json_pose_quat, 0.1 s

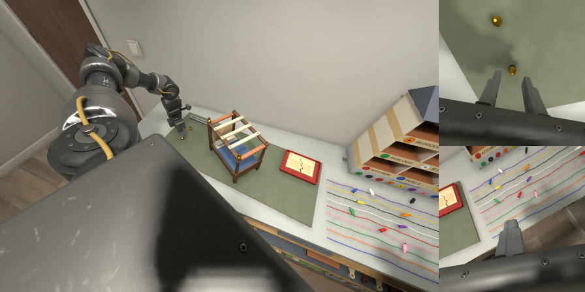R 488 -321 1095, 57 6 -82, 9 -100 -1, 0. L 357 638 865, 0 0 -100, -21 -98 0, 35. Base. Head 46 53. Camera 101 53 1533, 42 43 -80, 72 -69 0
{"right": {"position": [0.488, -0.321, 1.095], "rotation": [0.018, -0.953, -0.044, -0.301], "gripper": 0.000}, "left": {"position": [0.357, 0.638, 0.865], "rotation": [0.000, -0.995, 0.104, 0.000], "gripper": 0.035}, "base": [0.000, 0.000, 0.000], "head": [0.804, 0.926]}

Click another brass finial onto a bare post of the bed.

{"right": {"position": [0.488, -0.320, 1.095]}, "left": {"position": [0.357, 0.638, 0.857]}}
